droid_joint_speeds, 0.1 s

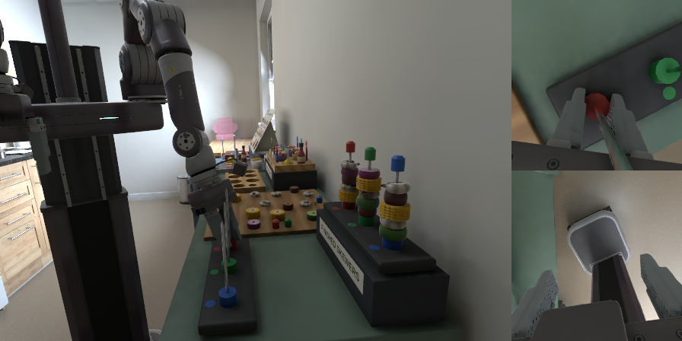R joints -17 12 26 128 0 14 31, 310 -114 231, 0 0 -100, -26 -97 0, 94. L joints 1 23 90 53 -130 11 -29, 436 230 42, 36 15 -92, 39 -92 0, 27. Torso joints 886. Base. Camera 921 -23 317, -81 55 -23, 57 82 -4

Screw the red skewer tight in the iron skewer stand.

[0.00, 0.01, 0.00, -0.01, 0.00, 0.01, 0.01, 0.00, 0.01, 0.01, -0.01, 0.00, 0.00, 0.00, -0.01, 0.59, 0.000, 0.000, 0.000, 0.00]
